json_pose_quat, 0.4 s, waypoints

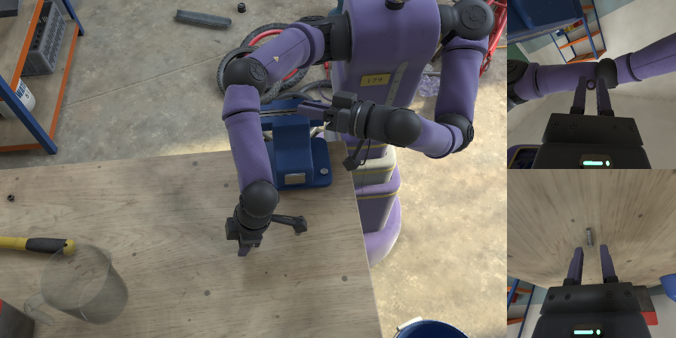R 445 -351 23, 4 -27 -96, 99 12 0, 25. L 264 -202 212, -48 -86 -16, 73 -50 47, 15. Camera 809 -273 874, -54 -5 -84, 5 100 -8
{"right": {"position": [0.445, -0.351, 0.023], "rotation": [0.106, 0.657, 0.741, -0.092], "gripper": 0.025}, "left": {"position": [0.264, -0.202, 0.212], "rotation": [0.455, 0.732, 0.213, -0.461], "gripper": 0.015}}

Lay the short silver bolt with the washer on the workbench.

{"right": {"position": [0.446, -0.350, 0.014]}, "left": {"position": [0.265, -0.202, 0.212], "gripper": 0.013}}
